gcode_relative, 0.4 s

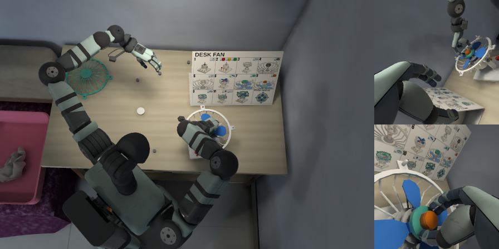R 482 3 182, 3 -1 -100, 99 -12 3, 36, tips 10 14 104, 21 63 106, 5 63 105, -8 34 50. L 462 335 313, 16 -36 -92, -33 86 -39, 53, tips 12 -6 104, 20 -72 105, 5 -72 105, -8 -34 55. Base. Camera -7 -260 1580, 29 23 -93, 71 -70 5

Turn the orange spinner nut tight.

T1 G91 G1 X0.1 Y1.0 Z0.0 A-0.1 B0.1 C15.1 S38.5
T1 M100 (thumb) 0.3 1.9 -0.4
T1 M100 (ring) 0.0 -0.2 2.6
T2 G91 G1 X0.0 Y0.0 Z0.0 A0.0 B0.0 C0.0 S52.9
